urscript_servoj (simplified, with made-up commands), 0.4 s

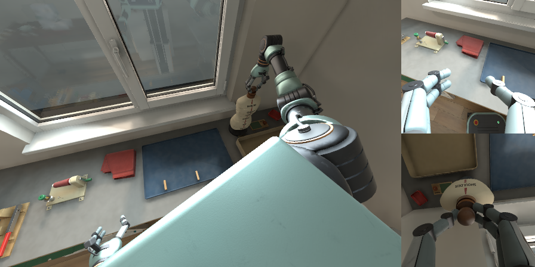R joints 36 55 57 43 -104 -95, 470 -664 398, 0 0 -100, 38 92 0, 23, tips 0 -24 146, 12 17 147, -12 17 148. L joints -57 6 137 0 -29 95, 303 241 272, 77 -3 -63, -3 -100 1, 63, tips 0 41 145, 12 -39 146, -12 -40 146. Torso joints 916. Base. Head -35 56. Camera 109 -42 905, 46 -32 -83, -57 -82 0
right: servoj([0.6318, 0.9675, 0.9962, 0.7585, -1.8160, -1.6563])
right: rq_move(208)
right: set_thumb([0.000, -0.024, 0.146])
right: set_index([0.012, 0.017, 0.147])
right: set_middle([-0.012, 0.017, 0.148])
left: servoj([-1.0012, 0.0963, 2.3877, 0.0011, -0.4982, 1.6513])
left: rq_move(128)
left: set_thumb([0.000, 0.041, 0.145])
left: set_index([0.012, -0.039, 0.146])
left: set_middle([-0.012, -0.040, 0.146])
set_torso([0.916])
set_base([0.000, 0.000, 0.0000])
set_head([-0.6108, 0.9774])

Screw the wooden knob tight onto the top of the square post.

right: servoj([0.6413, 0.9604, 0.9864, 0.7401, -1.8185, -0.7811])
right: rq_move(242)
right: set_thumb([0.000, 0.002, 0.136])
right: set_index([0.012, -0.002, 0.140])
right: set_middle([-0.012, -0.003, 0.140])
left: servoj([-1.0017, 0.0948, 2.3885, 0.0018, -0.4986, 1.6490])
left: rq_move(127)
left: set_index([0.012, -0.040, 0.146])
set_base([0.000, 0.000, 0.0002])
